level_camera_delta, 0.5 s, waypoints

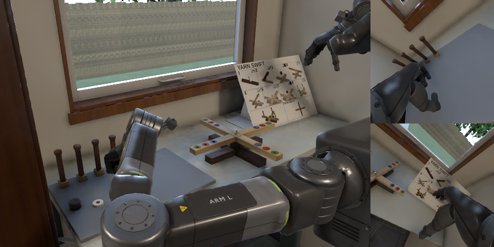R 479 223 1096, 0 100 0, -59 0 81, 96, tips 15 -12 123, 21 106 124, 4 106 125, -13 107 122, -28 104 102. L -160 467 742, -1 100 0, 71 1 -71, 25, tips 16 -19 106, 16 -75 107, 6 -44 74, -10 -40 67, -22 -39 60. Base. Camera 1406, 0 37 93, 100 1 0

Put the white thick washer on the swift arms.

R500500500t500500500 L423513450500458499499t500500500i500501500m500500501r500500500l500500500 B500500500
